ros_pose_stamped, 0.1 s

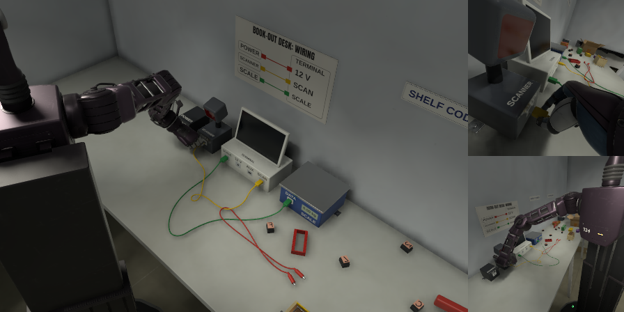R 390 -492 46, 15 -43 -89, -90 -43 5, 4, tips 12 28 104, 13 52 105, 5 38 53, -8 37 47, -18 35 43. Base. Camera -829 -165 1139, 69 -27 -68, -35 -94 1
pose: {position: {x: 0.3898, y: -0.4917, z: 0.0464}, orientation: {x: 0.824, y: -0.515, z: 0.183, w: 0.147}}
gripper: {position: 0.0044}
thumb: {thumb_x: 0.0119, thumb_y: 0.0277, thumb_z: 0.1040}
index: {index_x: 0.0135, index_y: 0.0518, index_z: 0.1049}
middle: {middle_x: 0.0054, middle_y: 0.0376, middle_z: 0.0529}
ring: {ring_x: -0.0081, ring_y: 0.0366, ring_z: 0.0470}
little: {little_x: -0.0183, little_y: 0.0348, little_z: 0.0430}
base: {forward: 0.0000, left: 0.0000, turn_left: 0.000}

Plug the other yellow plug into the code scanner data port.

pose: {position: {x: 0.3912, y: -0.4945, z: 0.0467}, orientation: {x: 0.821, y: -0.519, z: 0.186, w: 0.146}}
gripper: {position: 0.0000}
thumb: {thumb_x: 0.0151, thumb_y: 0.0433, thumb_z: 0.0984}
index: {index_x: 0.0155, index_y: 0.0368, index_z: 0.0999}
middle: {middle_x: 0.0054, middle_y: 0.0376, middle_z: 0.0528}
ring: {ring_x: -0.0082, ring_y: 0.0367, ring_z: 0.0467}
little: {little_x: -0.0180, little_y: 0.0348, little_z: 0.0430}
